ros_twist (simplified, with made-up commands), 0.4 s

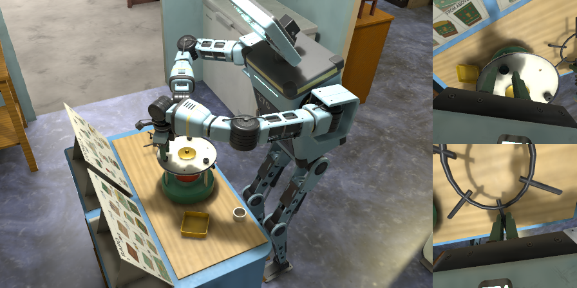R 391 -259 53, 0 0 -100, 0 -100 0, 7. L 571 0 226, 0 0 -100, -61 -79 0, 32. Base. Camera 937 1118 1247, -36 -68 -64, -89 45 2

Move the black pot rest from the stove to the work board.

right_twist: {linear: {x: 0.001, y: 0.000, z: -0.039}, angular: {x: 0.00, y: 0.00, z: 0.00}}
right_gripper: {position: 0.000}
left_twist: {linear: {x: 0.002, y: 0.002, z: -0.046}, angular: {x: 0.00, y: 0.00, z: -0.15}}
left_gripper: {position: 0.032}
cmd_vel: {linear: {x: 0.000, y: 0.000}, angular: {z: 0.000}}
